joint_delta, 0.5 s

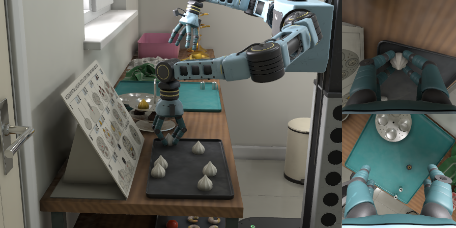R joints 96 82 -83 116 96 -81 90, 461 -313 221, 28 20 -94, 57 -82 0, 112, tips 18 -66 131, 19 66 131, -19 66 132, -19 -66 131. L joints 67 62 -80 95 -102 80 -131, 480 326 25, 0 0 -100, -96 -26 0, 14, tips 19 15 131, 19 -16 131, -19 -16 131, -19 15 131. Torso joints 650. Base. Camera 400 1782 564, 5 -95 -30, -100 -5 1

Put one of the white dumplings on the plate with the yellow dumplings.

R500500500500500500500499i500500500m500499500r500500500 L525500515514514538509486t500496499i500507498m500507498r500493497 B500500500
